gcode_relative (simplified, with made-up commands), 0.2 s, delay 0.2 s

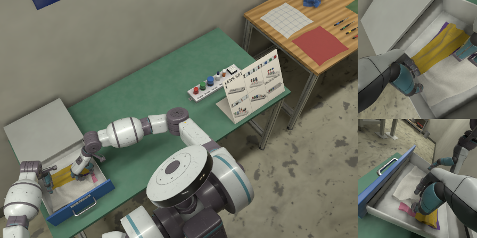R 645 276 95, 1 -1 -100, 2 100 -1, 30, tips 22 33 154, 30 83 155, 6 83 155. L 690 467 97, -42 17 -89, -89 11 44, 28, tips 22 -34 153, 30 -82 154, 6 -83 154. Base. Camera -260 201 1742, 46 -27 -85, -57 -82 -5

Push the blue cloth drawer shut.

T1 G91 G1 X-2.5 Y-1.8 Z20.6 A0.4 B0.5 C-2.3 S30.3
T2 G91 G1 X-2.7 Y0.3 Z23.8 A-1.1 B-3.0 C0.3 S28.1
